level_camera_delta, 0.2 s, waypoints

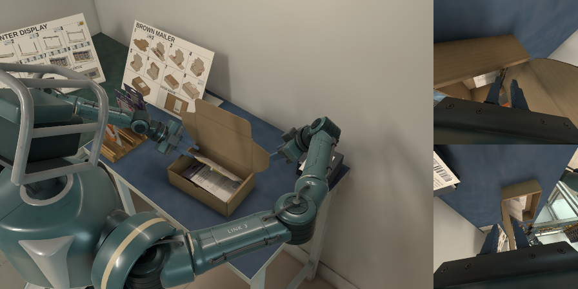R 140 929 860, -49 78 39, -61 1 -79, 29. L -128 1061 1002, 75 66 -3, 50 -55 67, 22. Base. Camera 1158, -3 72 70, 100 4 0

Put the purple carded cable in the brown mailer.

R500500500 L503497503510489512525 B500500500
